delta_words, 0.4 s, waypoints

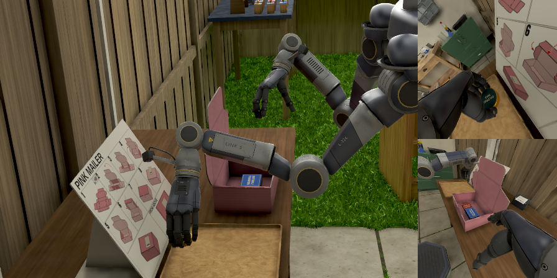R 173 642 1896, 14 90 -41, -86 -9 -50, 96, tips 15 -12 123, 21 106 124, 4 107 125, -13 107 122, -28 104 102. L -121 743 1318, 0 100 0, 19 0 98, 47, tips 15 -16 124, 21 -78 125, 4 -78 125, -12 -72 122, -27 -74 109. Base. Camera 1595, -2 36 93, 100 7 0

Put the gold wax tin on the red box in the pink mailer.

R left 33 up 1 away 9 tipnear 19 cw 13 tipright 6t501500500i500500500r500500500l500500500 L right 52 up 49 away 44 cw 23 close 15t500489498i500507499m500506499r500500500l500500500 B500500500
